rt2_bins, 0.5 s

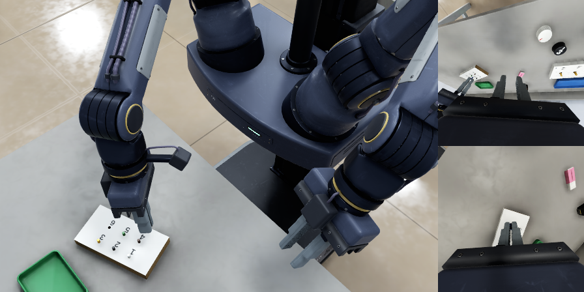R 517 130 72, 8 26 -96, 69 69 24, 4. L 404 354 154, 50 -16 -85, 29 96 -1, 22. Camera 681 494 777, -41 -45 -79, -74 67 0

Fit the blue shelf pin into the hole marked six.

0 143 99 128 76 87 171 255 128 128 128 128 128 128 205
